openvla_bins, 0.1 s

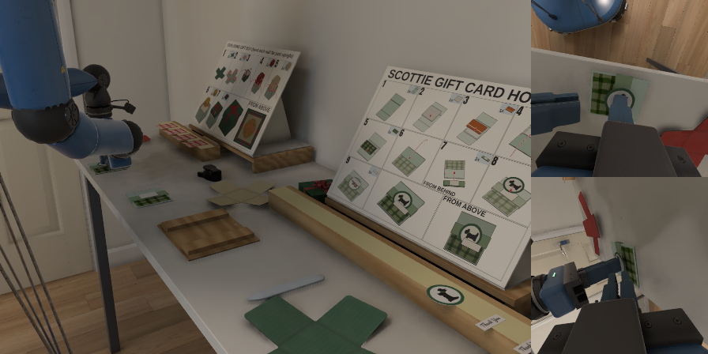R -415 -51 1311, -44 18 88, 25 97 -7, 9. L -447 -50 1371, 1 94 35, -51 -30 81, 0. Base. Camera 452, -1 -94 -35

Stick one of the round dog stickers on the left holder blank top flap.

128 128 128 128 128 128 25 128 126 127 128 128 128 0 128 128 128
